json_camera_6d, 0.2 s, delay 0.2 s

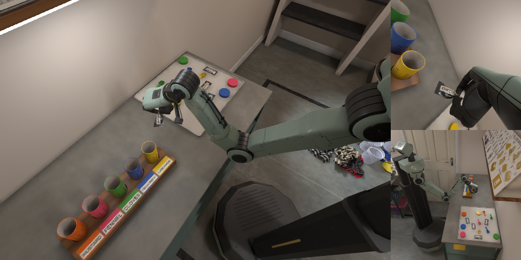R -140 -73 839, 6 25 97, -99 -13 10, 0, tips 23 49 127, 24 70 130, 8 54 76, -13 52 68. Base. Camera 822, 4 -56 -83
{"arm": {"position": [-0.140, -0.073, 0.839], "rotation": [-0.151, 0.958, -0.243, -0.987, -0.132, 0.096], "gripper": 0.000, "thumb": [0.023, 0.049, 0.127], "index": [0.024, 0.070, 0.130], "middle": [0.008, 0.054, 0.076], "ring": [-0.013, 0.052, 0.068]}, "base": [0.000, 0.000, 0.000]}

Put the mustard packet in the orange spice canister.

{"arm": {"position": [-0.201, -0.010, 0.757], "rotation": [0.187, 0.976, 0.108, -0.979, 0.195, -0.068], "gripper": 0.000, "thumb": [0.023, 0.053, 0.125], "index": [0.025, 0.065, 0.128], "middle": [0.008, 0.054, 0.076], "ring": [-0.013, 0.052, 0.068]}, "base": [0.000, 0.000, 0.000]}
